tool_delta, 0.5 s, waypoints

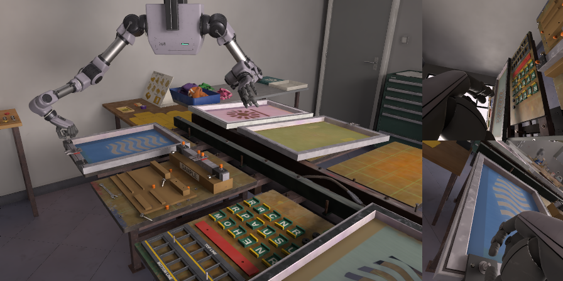R -745 617 1603, 0 100 0, 97 0 23, 6, tips 16 32 109, 22 61 110, 5 44 74, -11 40 66, -27 37 60. L 184 386 1421, 48 74 -47, 45 26 86, 96, tips 15 12 123, 26 -105 124, 5 -106 125, -16 -106 122, -40 -102 103. Base. Camera 668, 0 36 93, 100 0 0

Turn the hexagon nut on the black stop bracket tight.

R500500515500500500499t500500500i500500500m500500500r500500500l500500499
